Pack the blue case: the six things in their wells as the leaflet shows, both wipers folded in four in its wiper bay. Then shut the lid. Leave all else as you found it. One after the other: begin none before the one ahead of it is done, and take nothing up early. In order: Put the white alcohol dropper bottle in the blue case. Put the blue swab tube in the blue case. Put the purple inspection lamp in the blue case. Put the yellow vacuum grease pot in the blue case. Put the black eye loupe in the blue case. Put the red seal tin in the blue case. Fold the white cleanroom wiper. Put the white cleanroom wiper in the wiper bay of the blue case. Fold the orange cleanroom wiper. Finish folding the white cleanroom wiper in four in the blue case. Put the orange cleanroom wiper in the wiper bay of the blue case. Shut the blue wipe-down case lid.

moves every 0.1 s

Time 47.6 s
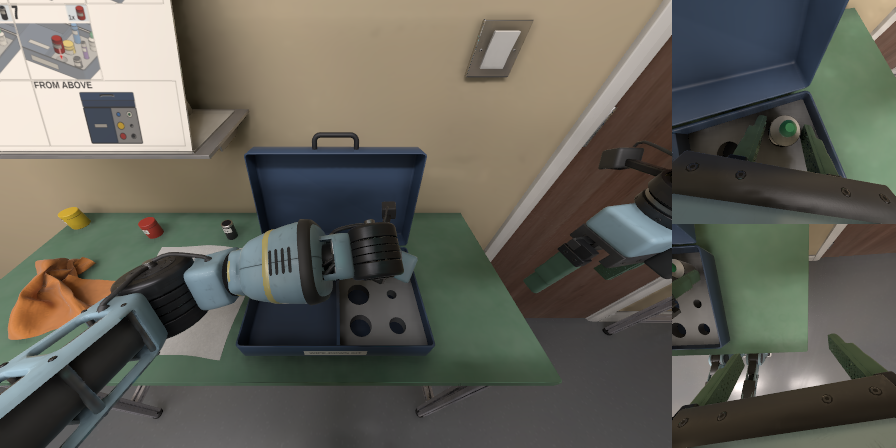C545 R585571293498600508598500517110e633500230 L532606327530579553586500449046e440577291 E500544

L499493499
L498488498
L498486497
L498484497
L498482498
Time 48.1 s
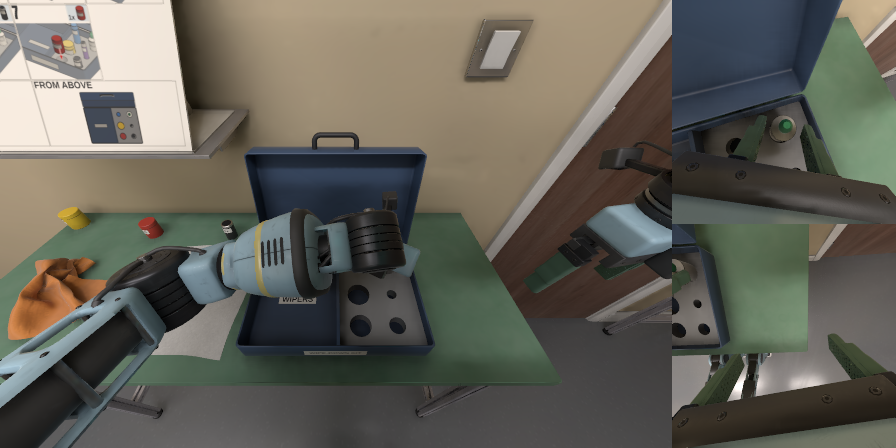C545 R585571293498600508598500517110e633500230 L531599326530579553586500449046e440575292 E500544

L497482497
L497482497
L490483497500500500513
L474486496501501499500e473495501
L458490497502502498500e455499497
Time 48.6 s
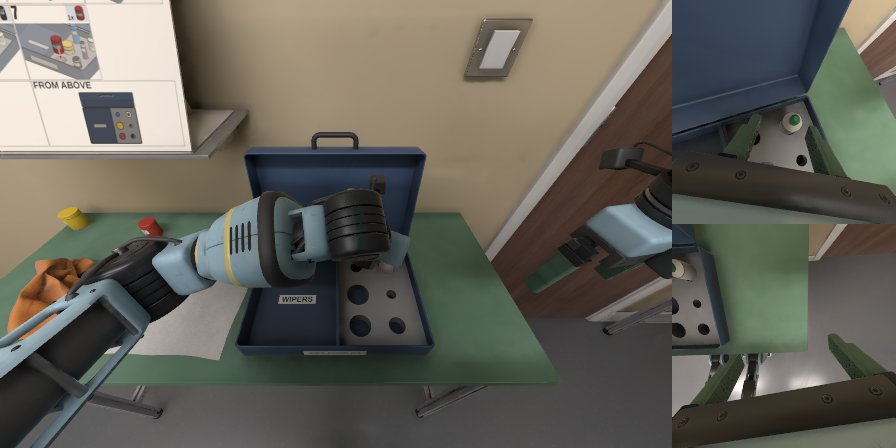C545 R585571293498600508598500517110e633500230 L523590324532578553586500449059e434571293 E500544

L450494497502503498500e446503491
L448496497503503498500e443504486
L449498498503503498500e443503481
L449499499503503498500e443502476
L448501501503503498500e443500471
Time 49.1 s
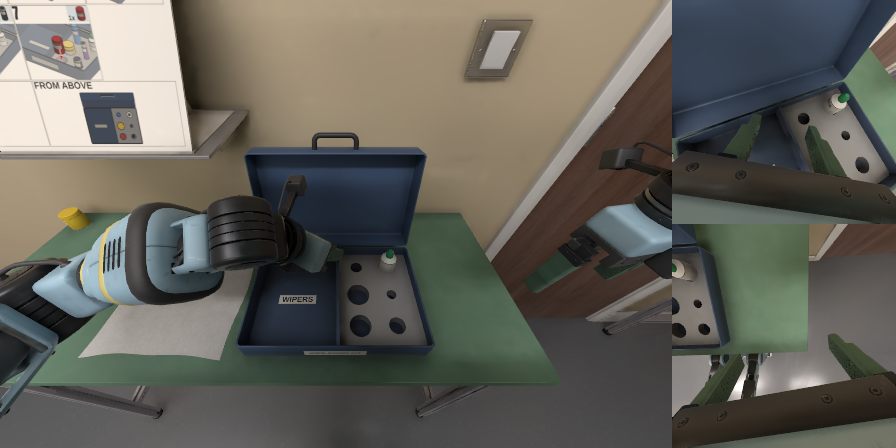C545 R585571293498600508598500517110e633500230 L494588323538574556583499444059e403572284 E500544

L449502503502503498500e446498467
L449502506503504497500e448495461
L450504508503504497500e453492459
L450505512503503497500e459490459
L452506517503503497500e466489462
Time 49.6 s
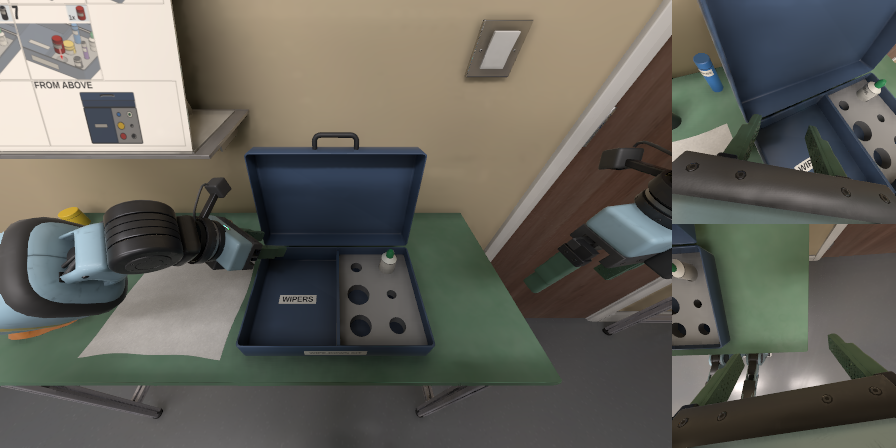C545 R585571293498600508598500517110e633500230 L466590328546569557578499438059e376569263 E500544

L455508523504504497500
L462508526504503497500
L474507525503502498500
L484506522502502499500
L487506522502502499500
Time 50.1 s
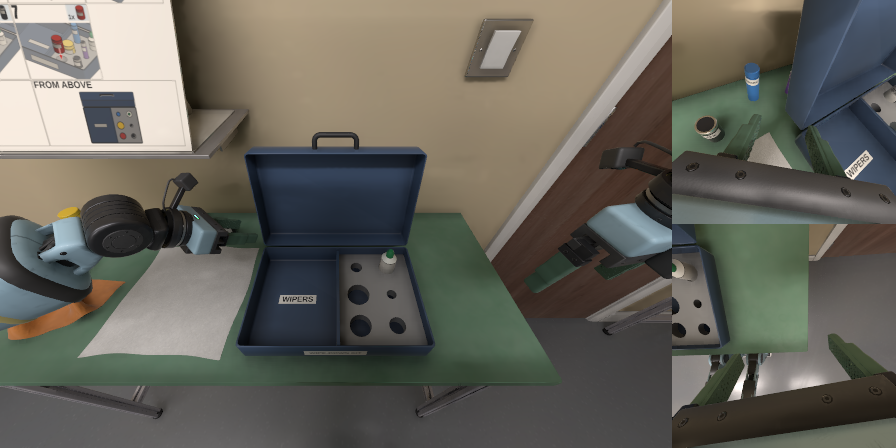C545 R585571293498600508598500517110e633500230 L450594341552564557575499433059e368566253 E500544

L488508526503502498500
L490511536503503497500
L493512541503504497500
L496509535503503498500
L499505522503501499500e510503512
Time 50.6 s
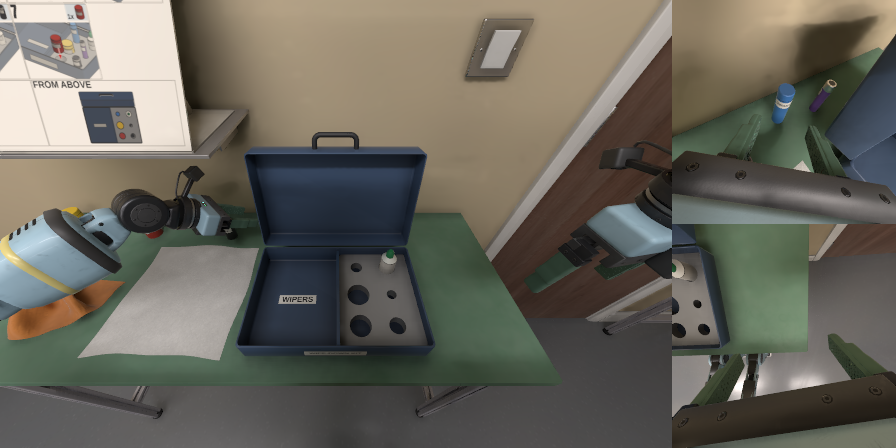C545 R585571293499600508598500517110e633500230 L446600359558558557571499429059e374571260 E500544

L500502510
hold
hold
hold
L507506506
L515511513500501500500
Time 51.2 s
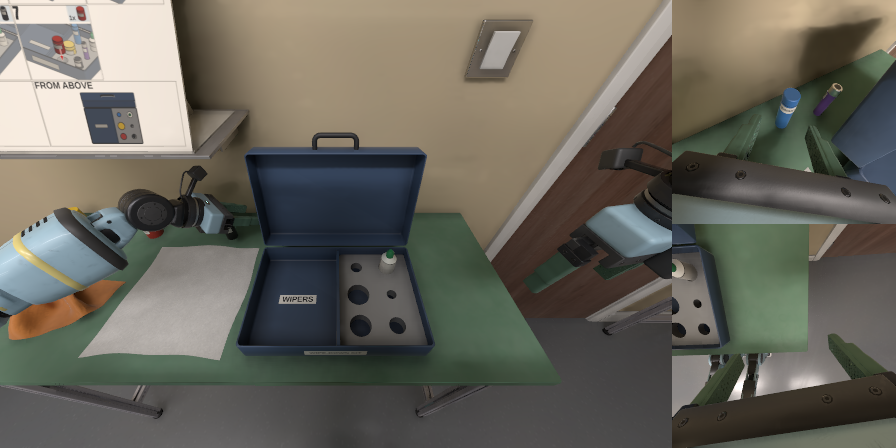C545 R585571293499600508598500517110e633500230 L447601361558558558571500429059e377572263 E500544

L517512515
L514511514
L512510512
L511509510
L506505506
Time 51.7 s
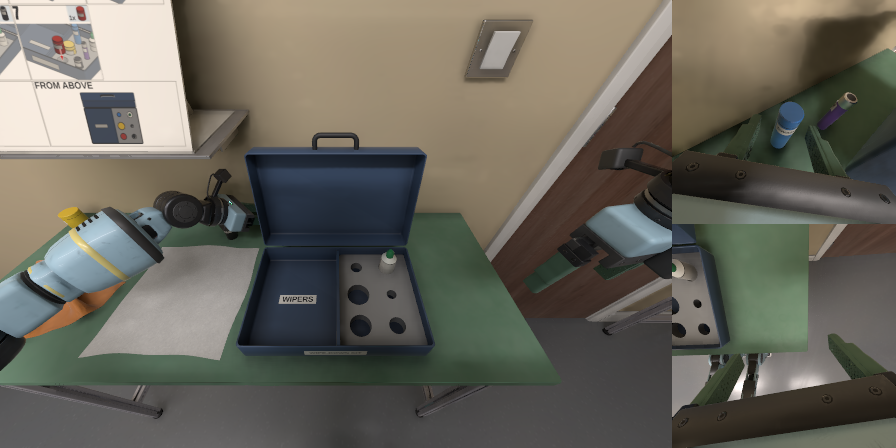C545 R585571293499600508598500517110e633500230 L455607369558558557570500429059e385576270 E500544

L502502502
hold
L500500500500500500460
L499500500500500500460
L499500500500500500467
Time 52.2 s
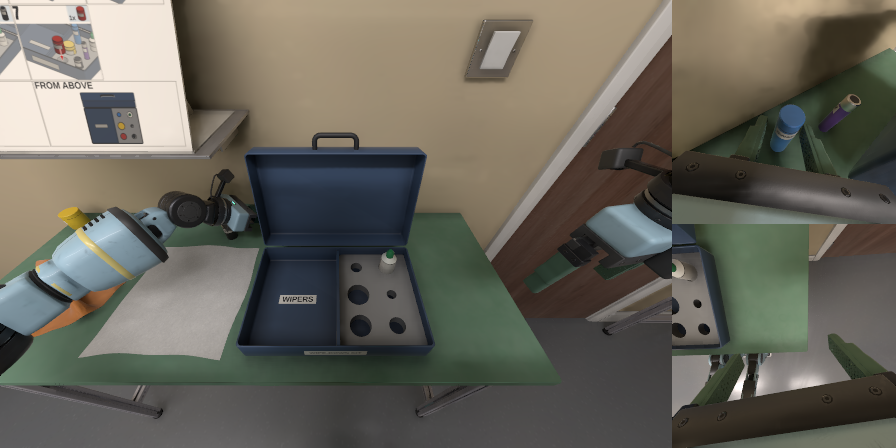C545 R585571293499600508598500517110e633500230 L456608369558558557570500429036e386576270 E500544

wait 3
L500500500500500500494
hold
hold
L498488494
L495478486
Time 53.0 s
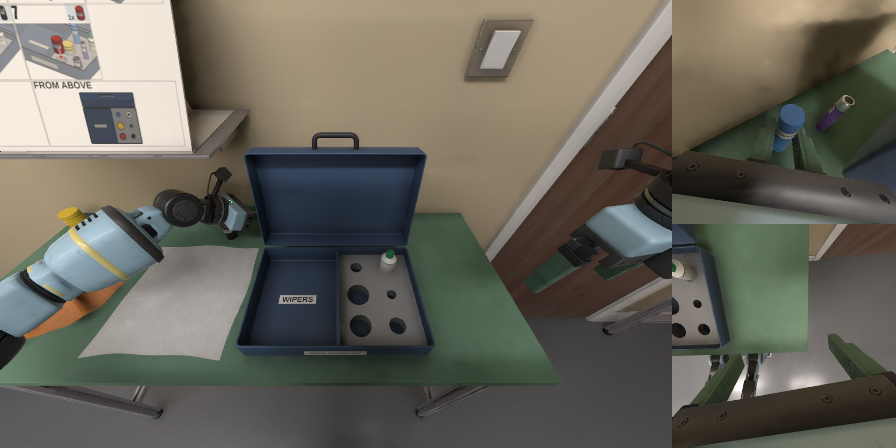C545 R585571293498600508598500517110e633500230 L455604367558557558570500429023e384575269 E500544

L489477474
L486481462
L488483455e470484469
L495484453
L506484453
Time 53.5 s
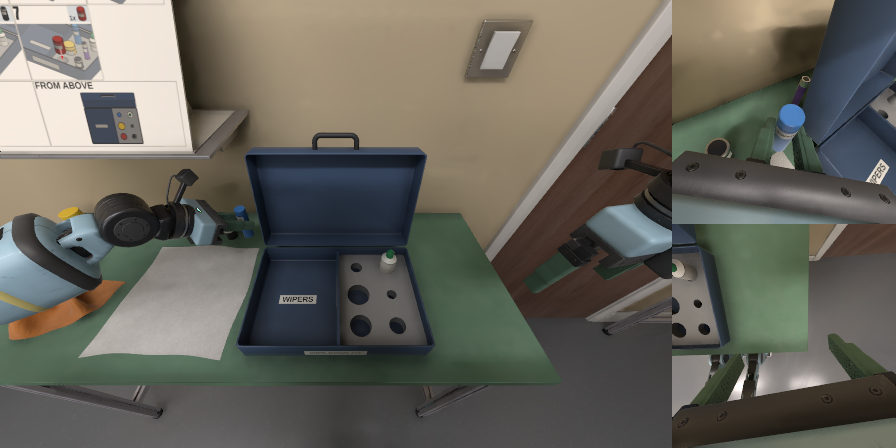C545 R585571293498600508598500517110e633500230 L449595348558557558570500429023e370568255 E500544

L516485455
L527488462499500500500
L537491469
L543494476
L547496482
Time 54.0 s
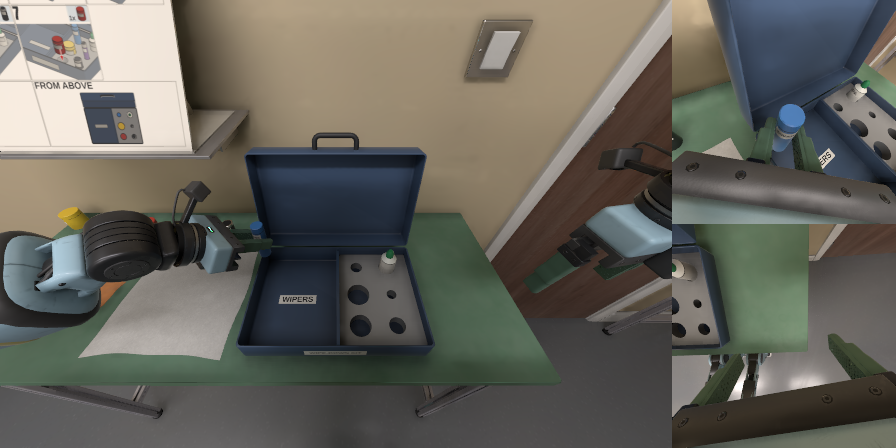C545 R585571293499600508598500517110e633500230 L468588328558557558571500429023e370569254 E500544

L548498488e528517532
L549499492e534516534
L549500496
L550501498
L550502499
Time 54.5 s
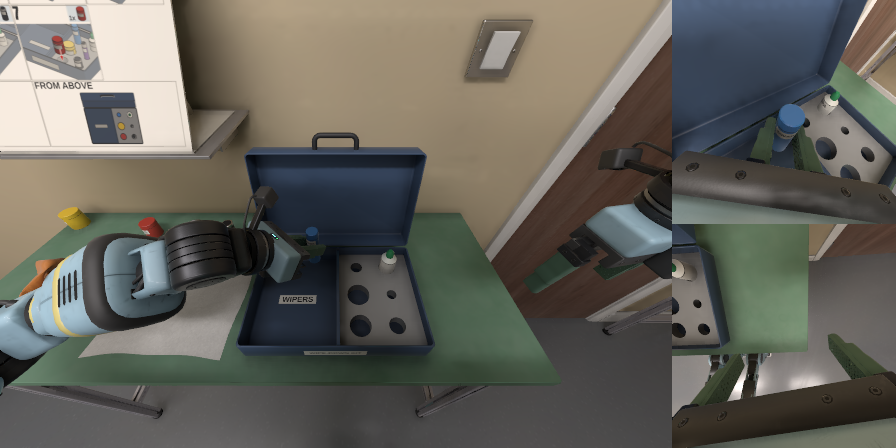C545 R585571293499600508598500517110e633500230 L496588324558557558571500429023e389579272 E500544

L549503501
L541508501
L531513500e528508511
L517518500e514508503
L506518500
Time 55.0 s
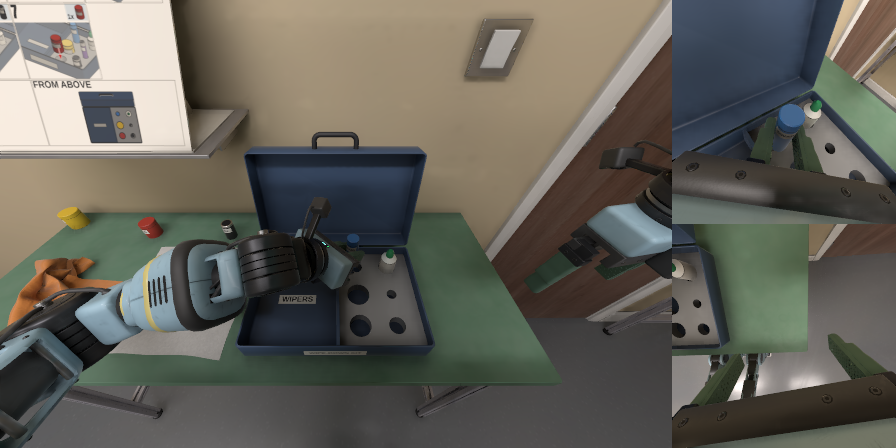C545 R585570293499600508598500517110e633499230 L513595325558557558571500429023e407585280 E500544

L502511500500501500500
L500504500
hold
hold
L505504506
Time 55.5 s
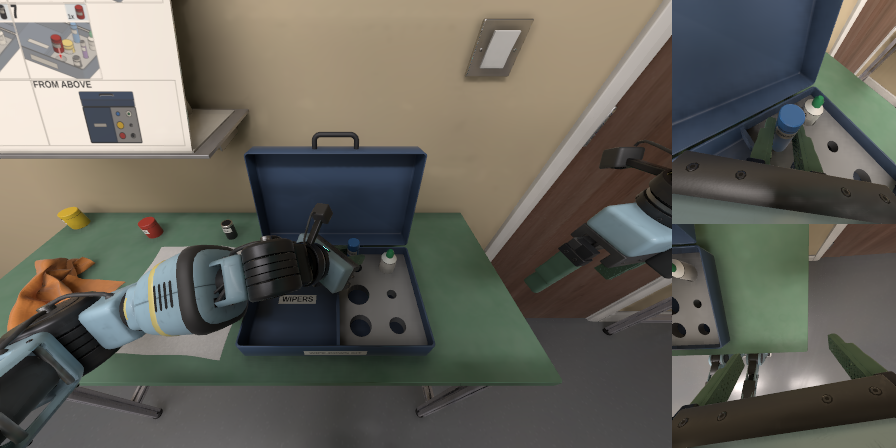C545 R585570293499600508598500517110e633500230 L513597325558557558570500429023e408586279 E500544

L510508511
L508506508
hold
hold
hold
hold
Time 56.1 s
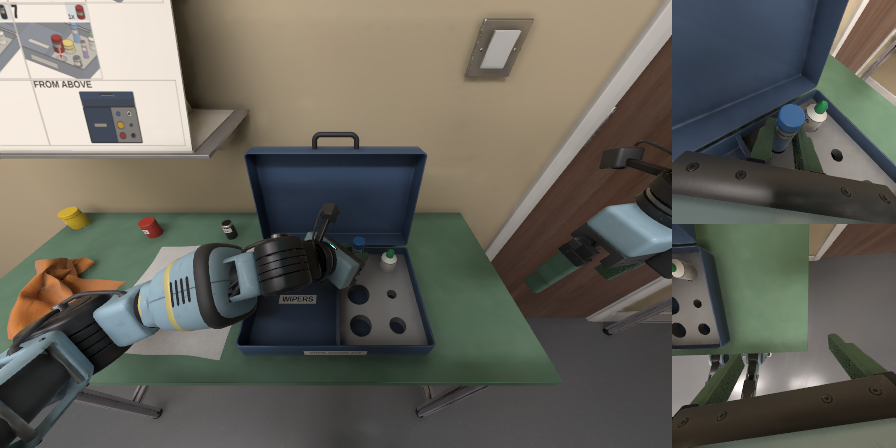C545 R585570293499600508598500517110e633500230 L516599328558557557570500429023e411587280 E500544

L500502500
L500505500
L499506500
L499505500
L500504500
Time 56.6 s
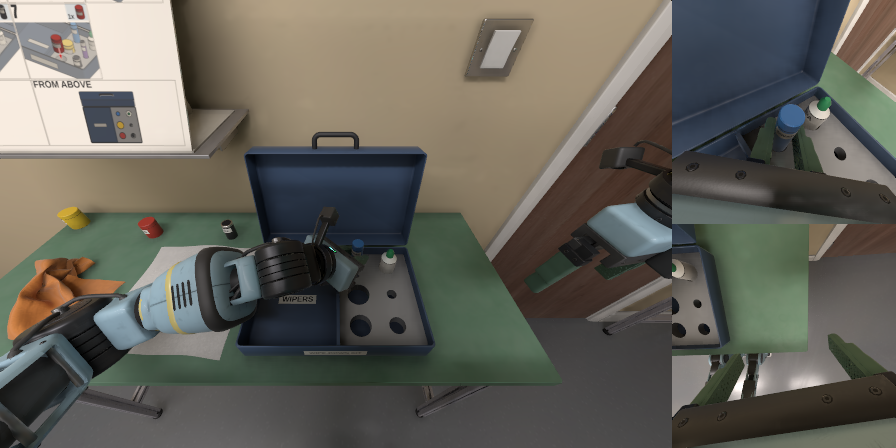C545 R585570293498600508598500517110e633500230 L515601328558557557570500429023e410588279 E500544

L500505500
L500505500
L500505500
L500505500
L500506500
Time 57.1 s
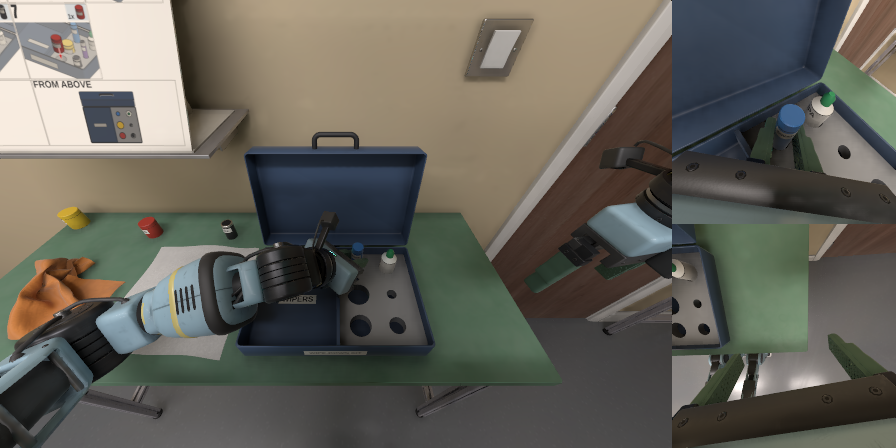C545 R585570293498600508598500517110e633500230 L516604328558558557570500429023e410590278 E500544

L500505500
L500505500
L500505500
L500505500
hold
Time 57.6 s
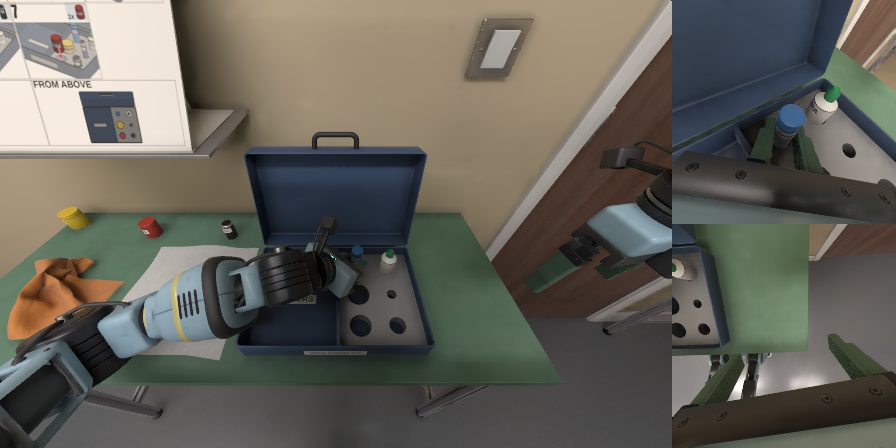C545 R585570293498600508598500517110e633500230 L516606328558557558570500429023e410591277 E500544

hold
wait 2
R500499501501500501500
R499498503502500502500
R498497504503500502500
R498495505504500503500
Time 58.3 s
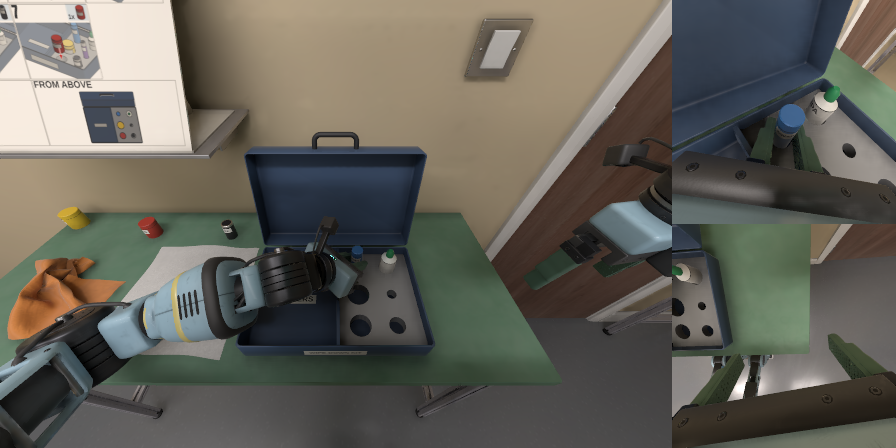C545 R584570294496599511598502518110e634501229 L516606328558557558570500429023e410591277 E500544

R497493507505501505500
R497491509506501506500
R496489510508500507500
R495486511509500508500
R495484512510501509500
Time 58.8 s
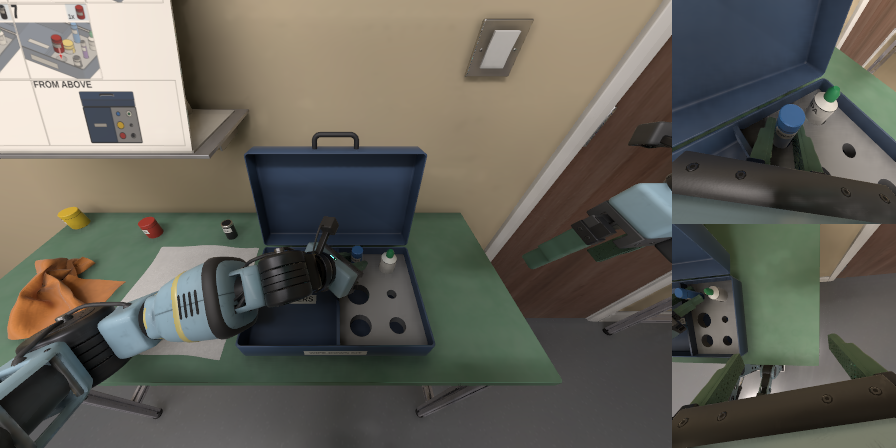C545 R583565298486596522598510518110e638506225 L516606328558557558570500429023e410591277 E500544

R495481513511501510500
R495479513512500511500
R494476514514500512500
R495473514514501512500
R495469514515500513500
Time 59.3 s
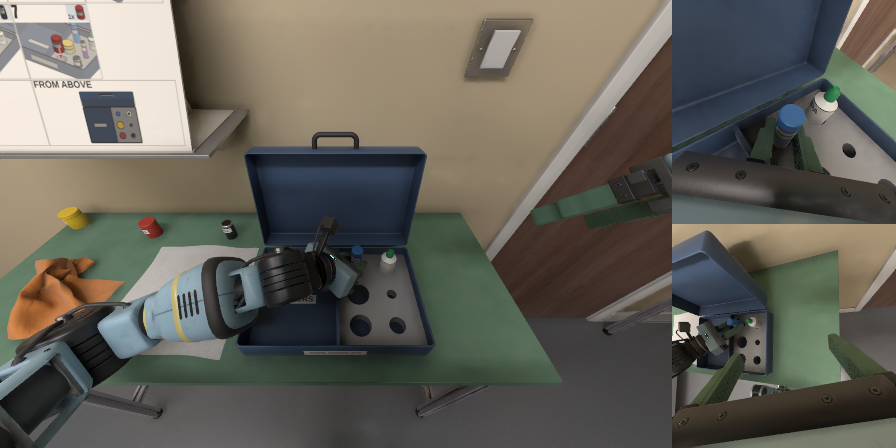C545 R580552306466582546594527521110e644519220 L515606328558557558570500429023e410591277 E500544

R495466513516500514500
R497463511517500515500
R498460510518500516500
R499457508519500517500
R501457506518499517500
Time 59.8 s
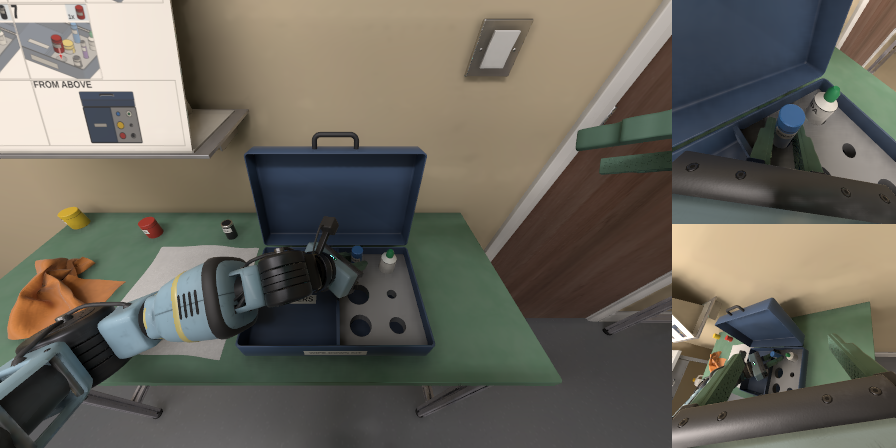C545 R578530311446549568583544534110e648540219 L516606328558557558570500429023e410591277 E500544

R503468504514498513500e499536510
R502488503506497506500e498529513
R499504503500496501500e497520514
R497511503497495499500e496513515
R494512503496494498500e496512517
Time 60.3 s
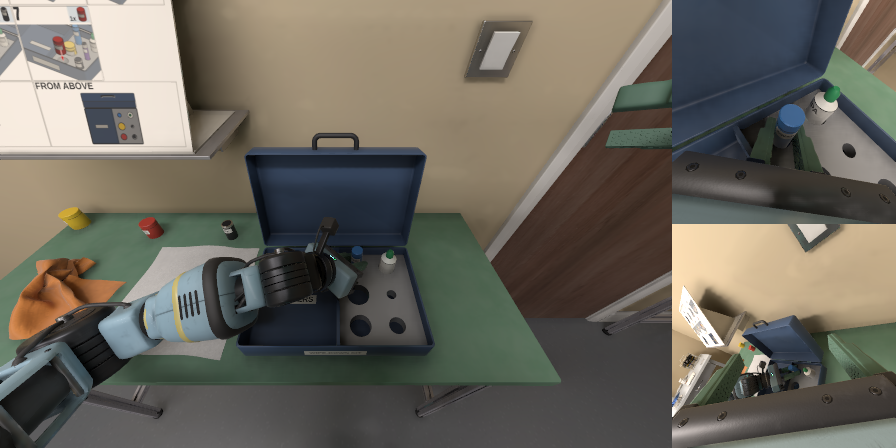C545 R578525313436536568575549544110e647554226 L516606328558557558570500429023e410591277 E500544

R491511503497493497500e495510519
R488510502497493496500e495507519
R486510502497492495500e494505522
R484509501498490494500e492503525
R482508501498490493500e493500523
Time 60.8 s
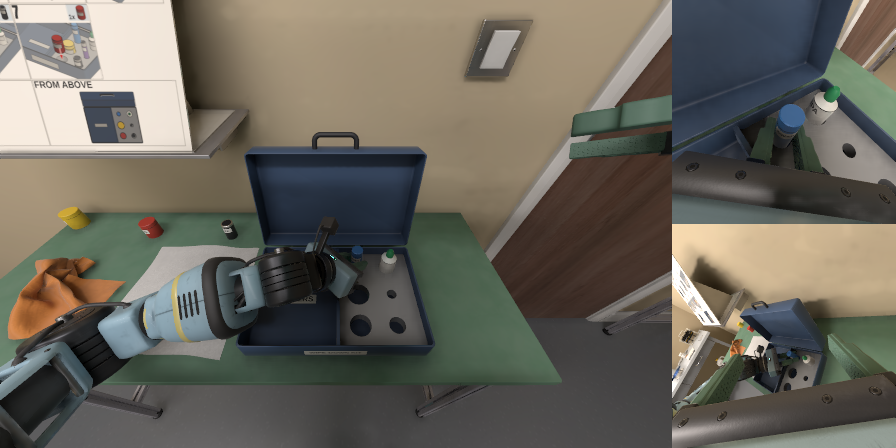C545 R571530314430545556572546553110e644558238 L516606328558557558570500429023e410591277 E500544

R480507500498490492500e492496524
R479506499499489491500e491493525
R480505499499489490500e490492526
R480505498499489490500e490488524
R480504497499489489500e489486524
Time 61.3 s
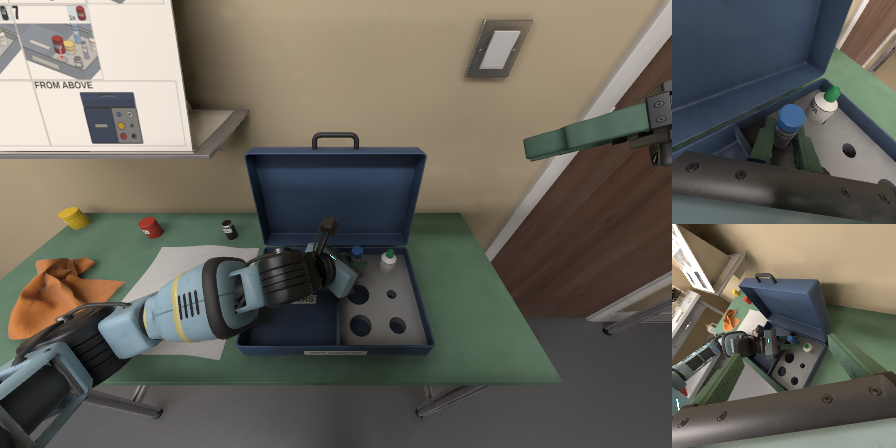C545 R560533313429559540567535566110e639554252 L516606328558557558570500429023e410591277 E500544

R481503496500489488500e489483522
R483503496500490487500e489481520
R485503496500490487500e489479518
R486502495501490486500e489479517
R488501495501491486500e489477515
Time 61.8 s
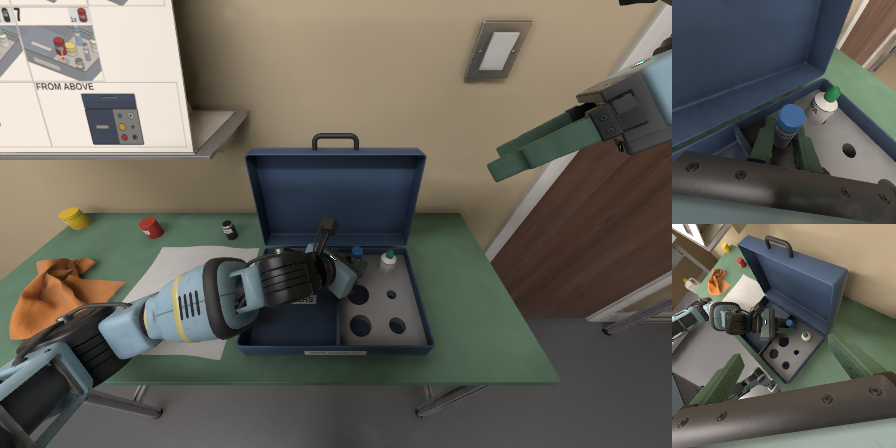C545 R551535311440575527559519578110e632544263 L516606328558557558570500429023e410591277 E500544

R491500496501493486500e489476513
R493500496501493485500e488475511 Le500501499
R495500496501494485500e489476509
R497499497501495486500e489476507
R499498497501495486500e490474504
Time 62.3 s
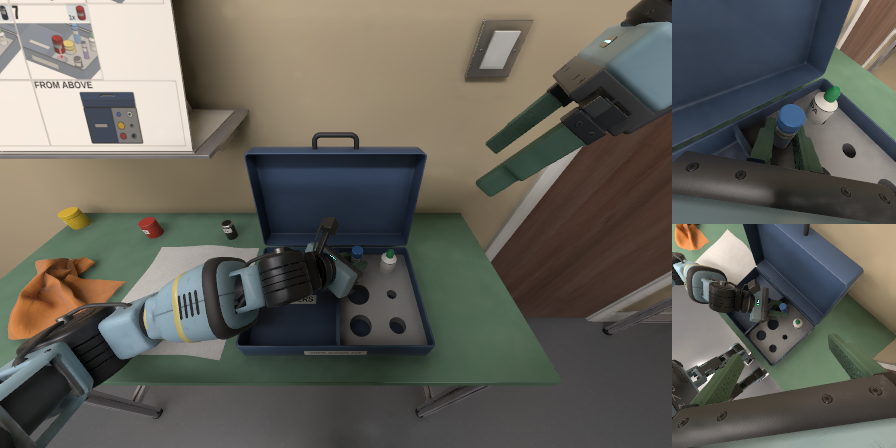C545 R547534309460589522552502585110e626530269 L516606328559557558570500429023e410591277 E500544

R500498497501496486500e490475503
R502497498501497487500e490477502
R503496498501497488500e491480501
R503496498501498489500e492480499
R504496498501499489500e492480498
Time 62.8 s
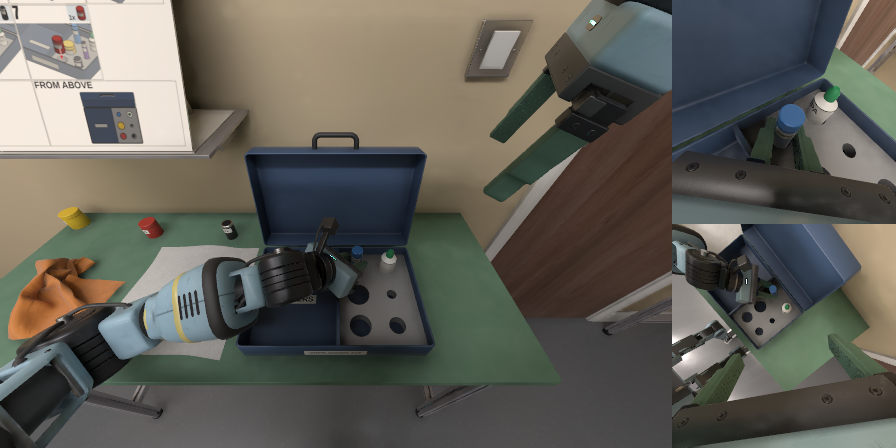C545 R548533307481596522546489588110e621517269 L516606328558557558570500429023e410591277 E500544

R504495498501499490500e492482498
R505496499500499491500e493484498
R505496500500500492500e494486498
R504496499501500493500e495488497
R503497499501500494500e496490497
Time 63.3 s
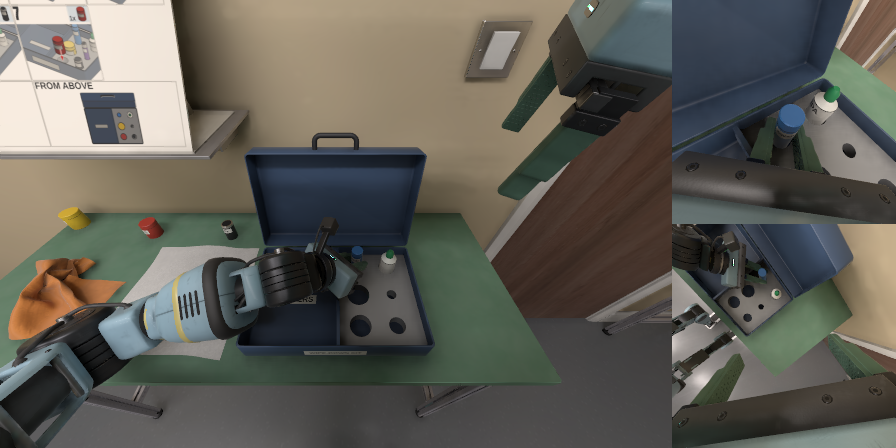C545 R551530306497597523542481589110e617509268 L516606328559557558570500429023e410591277 E500544

R503497499500500495500
R503497500500500497500
R502499500500500498500
hold
hold
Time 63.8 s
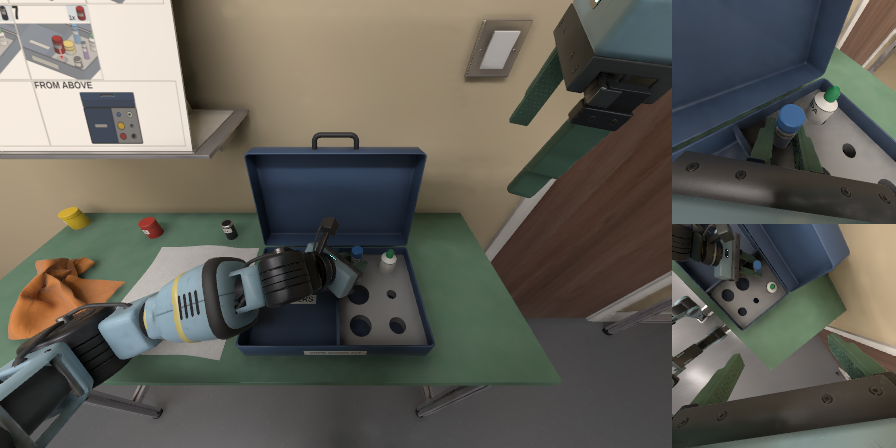C545 R552529306503597523541478589110e616507268 L516606328559557558570500429023e410591277 E500544

L500500500500500500500
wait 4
R490501509501498499460 L500502500500500500512
R479503519501495499460 L500501499499500500500
R469506528501493499460 L497490497
R464507534501492498460 L496477496
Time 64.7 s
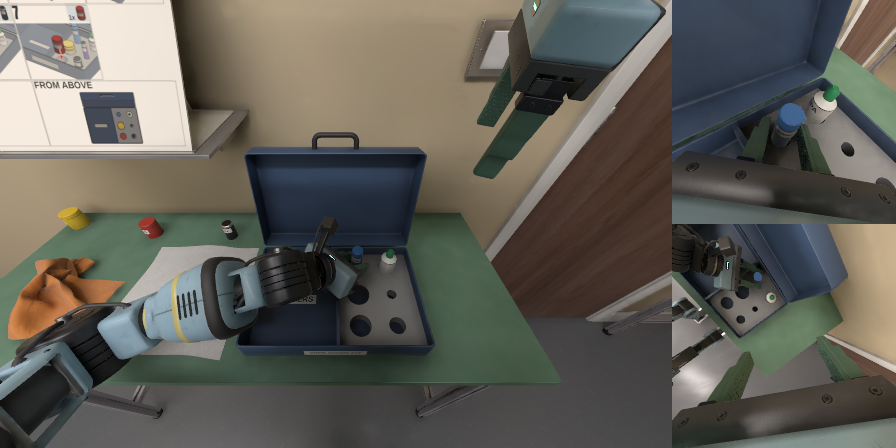C545 R544530313502597524535477591076e608506273 L515605327559557557570500429035e410591277 E500544

R461507536502491498460e461497522 L495476496
R460506536502490499500e460498520 L496480497500500501500
R460506536502490498500e458501519 L496482497
R460507537502491498500e456503517 L493482496499499500525
R460507537502491499500e454502514 L479486492495496502500
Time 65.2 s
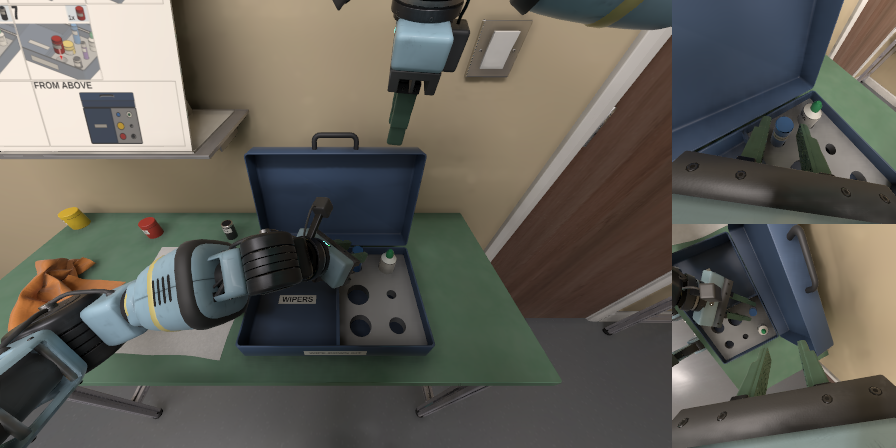C545 R522534333502596526517474595036e585506285 L512593325558558557571500429037e408585280 E500544

R460507537502490499500 L464489488491494505500
R461507536503491498500 L454491487489493506500
R464509534503492498500 L450495486488491507500
R475514526502494499500 L449496485488491507500e470481490
R487519518501497500500 L450496484487491507500e471480489
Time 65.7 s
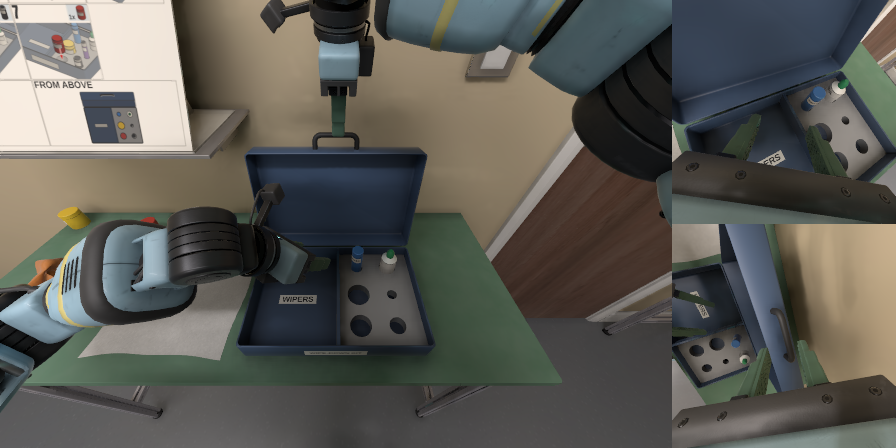C545 R504538350501596529502471596036e560510289 L491589318544573553580495440060e394577276 E500544

R495521512 L449496484487490507500e471481486
R499518508501499500464 L449496484487491507500e471482483
R500511504 L448496483487491507500e472482481
L448496483487490507500e473482479
R500500500 L449496481487490507500e474482477
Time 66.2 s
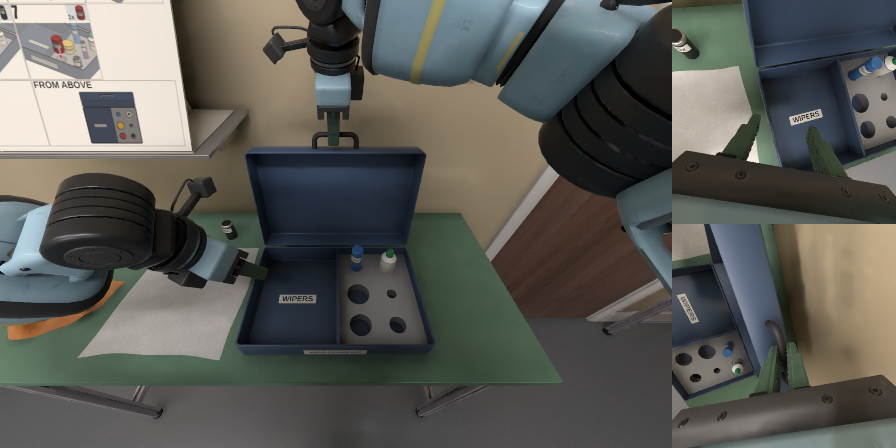C545 R502547355501596529500471596010e558514291 L460586309524589538590493458060e378567267 E500544

L449495481487491507500
L450496481487491507500
L450496480487491507500
L451495480487491506500
R500499500500500500500 L454495481488491506500
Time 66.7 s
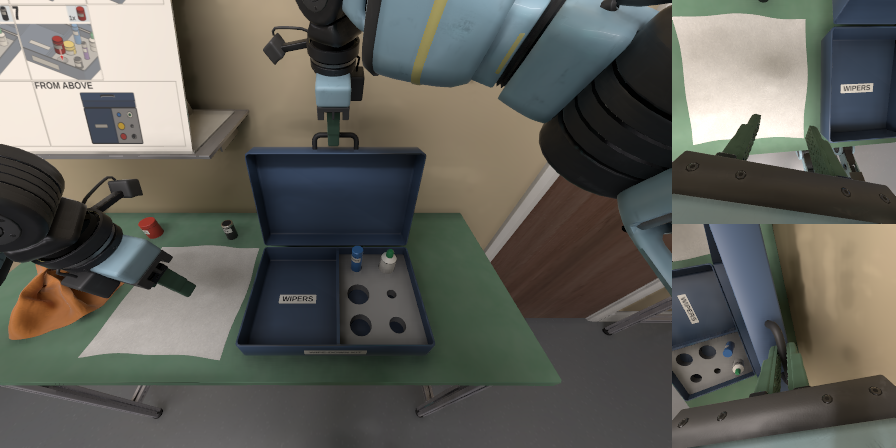C545 R502547355500596530501470596010e559515291 L432584298508598518597497475060e365558251 E500544

L463497485490493505500
L475498490493496504500
R500500501 L487499495497498502500
hold
L500500500
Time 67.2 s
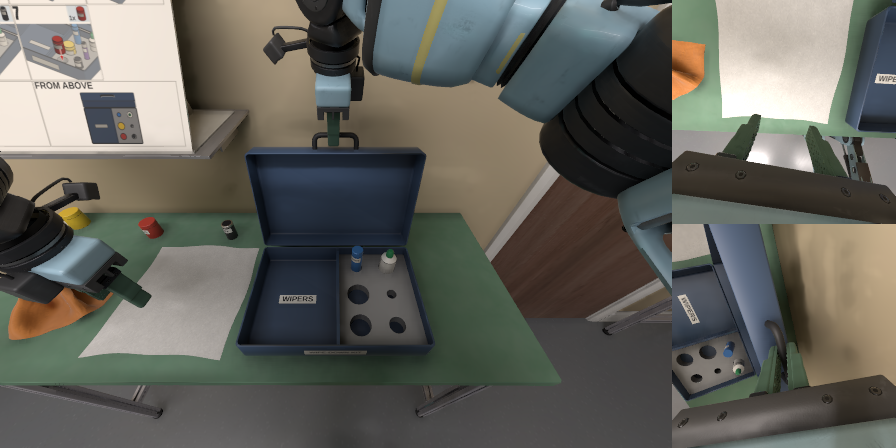C545 R502547355500596529501471596010e559515291 L420582293501600508599500483060e361554244 E500544

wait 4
L500501501
hold
hold
hold
R500497486
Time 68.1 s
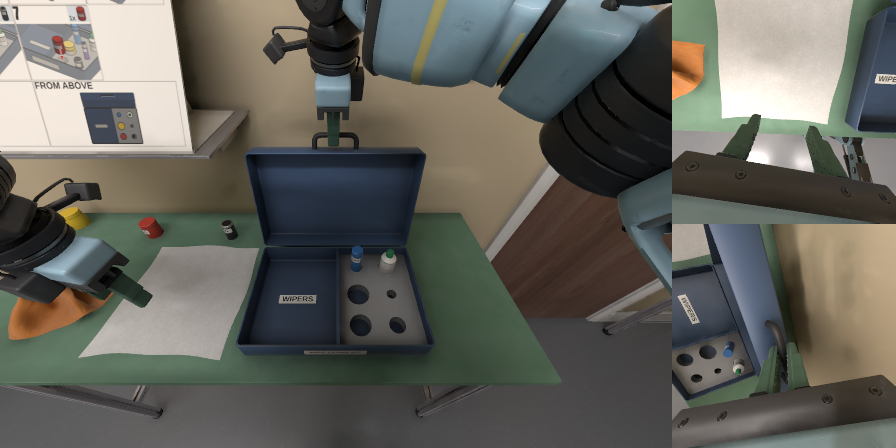C545 R502547354500596530501470596010e559515291 L420583293501600508599500483060e362554244 E500544

R500495471501499500500
R500496460501499500500e527490496
R500498454500499500500e524490495
R500502451e523493495
R500506452500499499500e518495496
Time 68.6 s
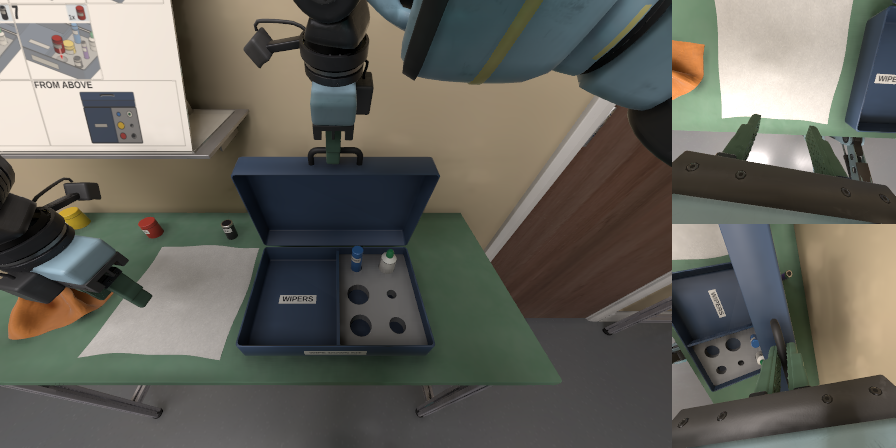C545 R502545332499594533501467594010e572510289 L420582293502600508599500483060e362554244 E500544

R500510453e516496496
R500513453500500499500
R500517455500500499500
R500520457500500499500
R500523459500500500500e503501500
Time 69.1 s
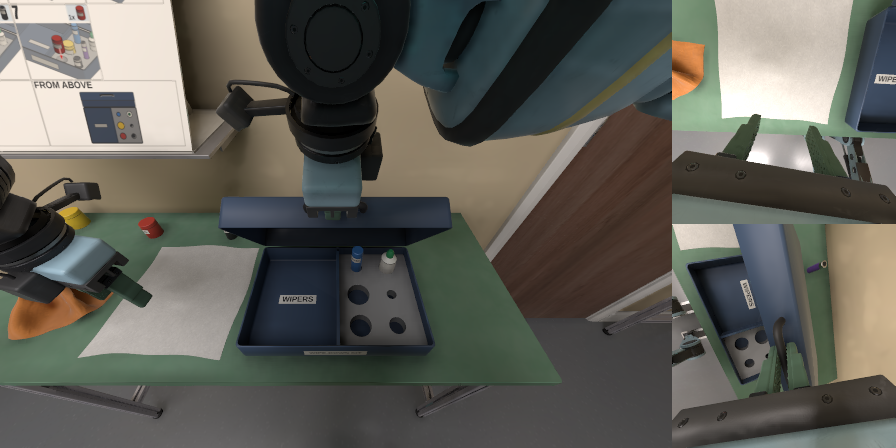C545 R502553307500593536500464593010e578508288 L420582293501600508599500483060e362554244 E500544

R500525462500500500500
R500522469500500500500
R500517478
R500509488
R500502496500500500500
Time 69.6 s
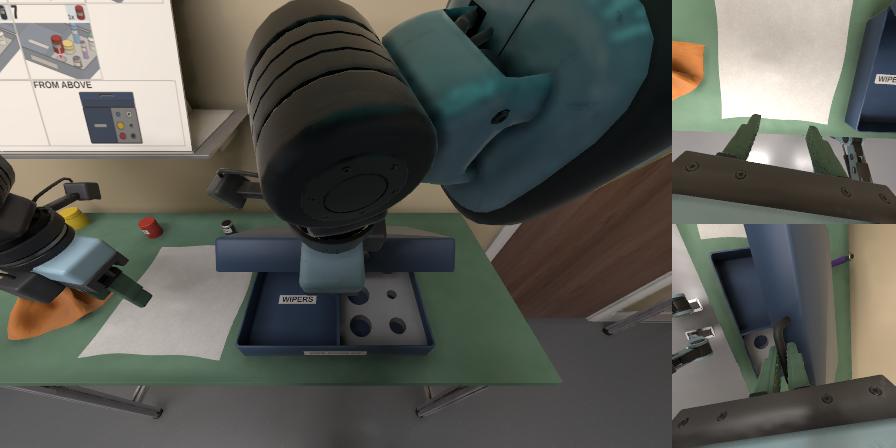C545 R502562295500593537500463593010e577510288 L420582293501600508599500483060e362554244 E500544

hold
R500499499
R500499499500500500521
hold
hold
hold
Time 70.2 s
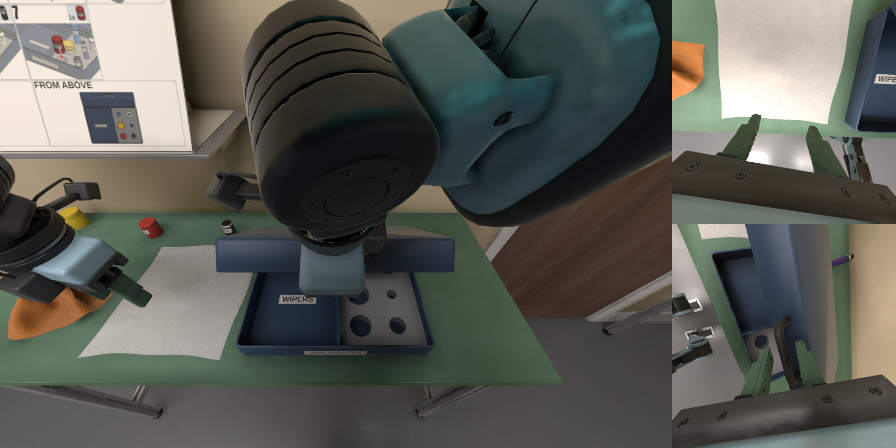C545 R502562295500593537500463593031e577509288 L420582293501600508599500483060e362554244 E500544

R501499501
R501493500
R500487500
R500484500
R503485500499502500522e504489494
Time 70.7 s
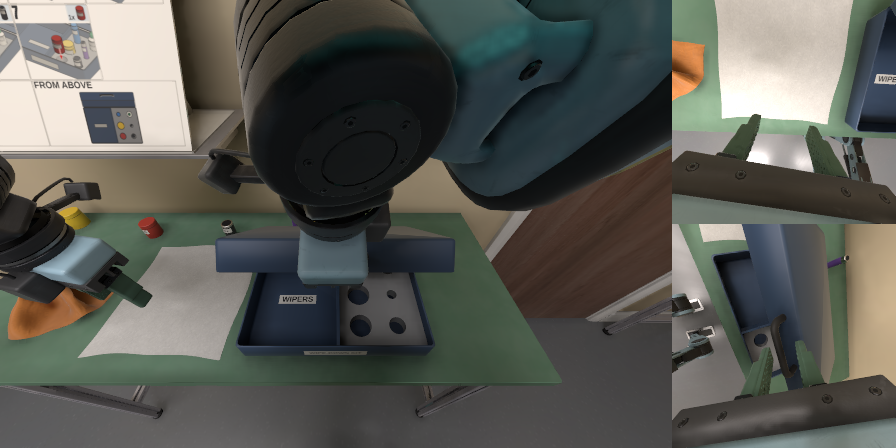C545 R502557295500593537500463593031e578508287 L420582293501600508599500483060e362554244 E500544

R517489497498508502500e515493493
R530494493498513503500e527498493
R537498492497516504500e533501491
R537500492496517504500
R537503493496517504500
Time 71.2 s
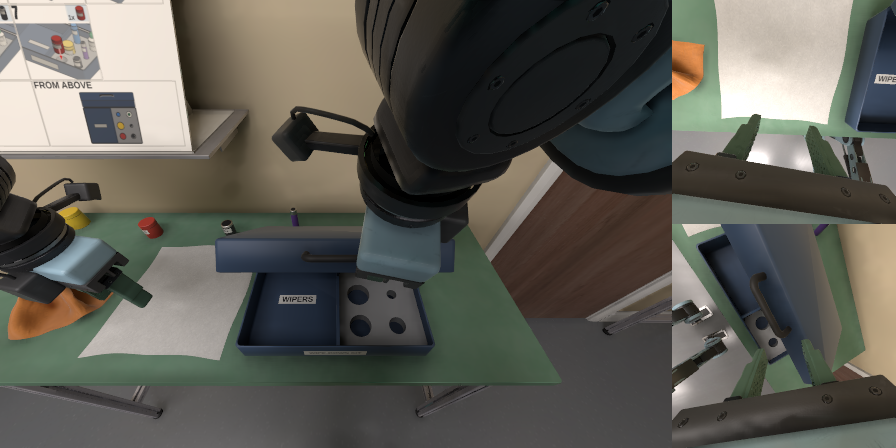C545 R517554292502595532525468592052e592506283 L420582293501600508599500483060e361554244 E500544

R536504495497516503500
R537507496497517503500
R536508497497517504500
R535509499496516504500e534512483
R536510500496516503500e533511480
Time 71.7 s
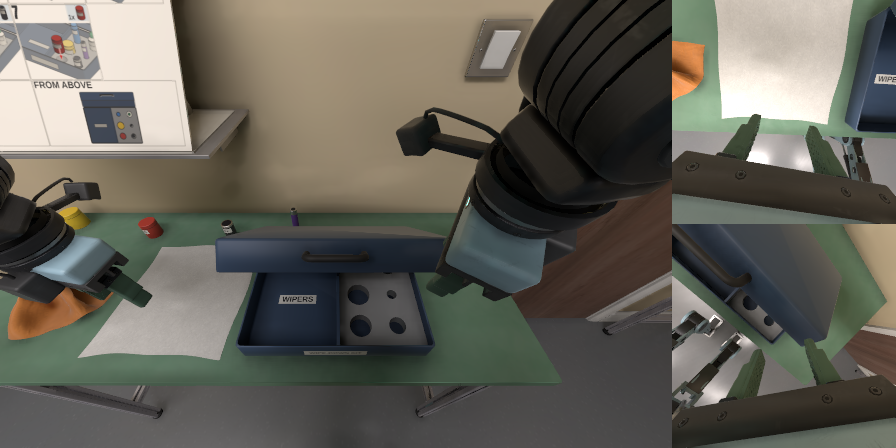C545 R537558290504597525555477580053e612512275 L420582293502600508599500483060e361554244 E500544

R535512501497517503500
R535513501497517504500
R535515502497516504500
R535516503497516503500
R534517503496517503500
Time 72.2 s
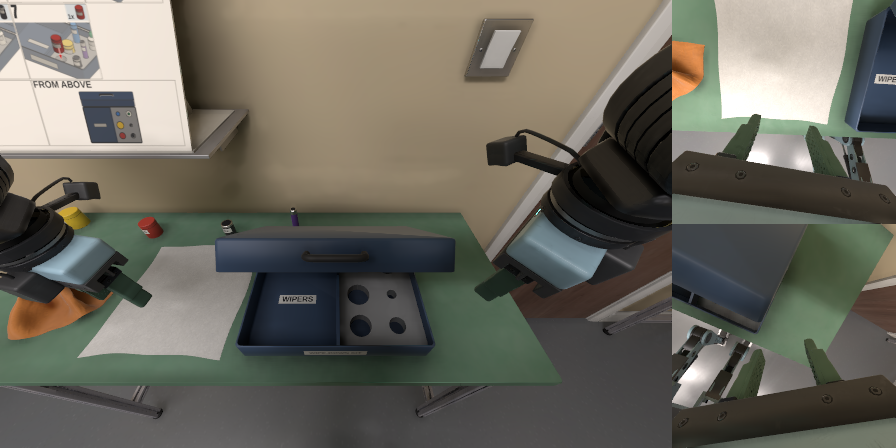C545 R557565290504598518579486560053e629522262 L420582293501600508599500483060e361554244 E500544

R534517503496517504500
R534518503497517504500e523517470
R534519503497516504500
R534519502497516503500
R533519502497516503500
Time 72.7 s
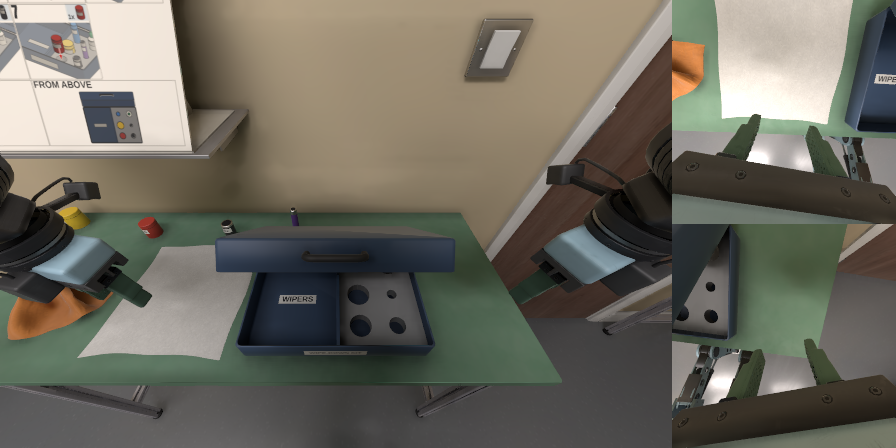C545 R574575291500599511593495536053e641533246 L420582293502600508599500483060e362554244 E500544

R527515503498513503500
R520511502499510502500
R511506501499506501500
hold
hold
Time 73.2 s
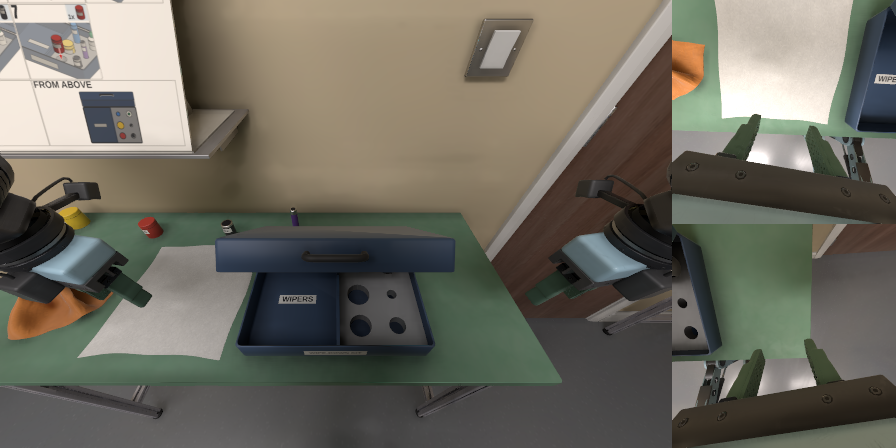C545 R585581292498600508599501517053e644537238 L420582293501600508599500483060e361554244 E500544

hold
hold
R490492506501493501500
R481483512502486502500
R476478516502483502500
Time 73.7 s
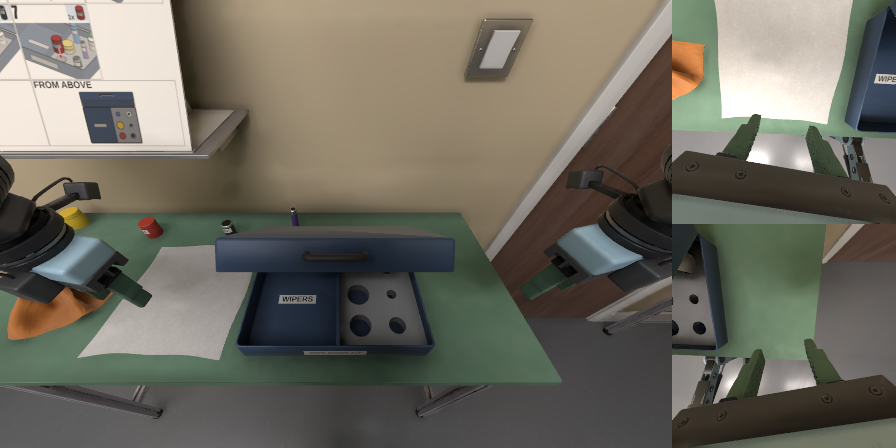C545 R581578295496599509596501527053e643536243 L420582293501600508599500483060e361554244 E500544

R474477517503482502500e487483524
R473477517503481502500e486483524
R473477516503481502500
R473478516502481502500
R473478516503482502500
